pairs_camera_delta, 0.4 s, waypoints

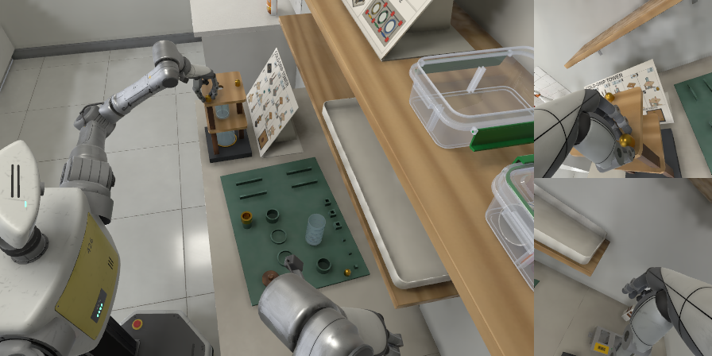R 143 282 633, -1 62 78, 100 0 1, 104, tips 9 -10 133, 25 112 135, 7 113 135, -11 113 131. L -217 -298 1344, 3 64 77, -78 50 -38, 19, tips 16 -32 134, 26 -67 136, 6 -67 135, -11 -47 60. Base. Camera 1200, 0 -62 -78

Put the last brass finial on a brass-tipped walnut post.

R: position x=+0 y=+1 z=+0 | L: position x=+25 y=+2 z=-38 rotation rx=+0.6 ry=-0.5 rz=+0.4 grip=+26 thumb thumb_x=-2 thumb_y=+12 thumb_z=+0 index index_x=+0 index_y=-14 index_z=+0 middle middle_x=+1 middle_y=-13 middle_z=+0 ring ring_x=+0 ring_y=+2 ring_z=+9 | base forward=+0 left=-1 turn_left=+0.0
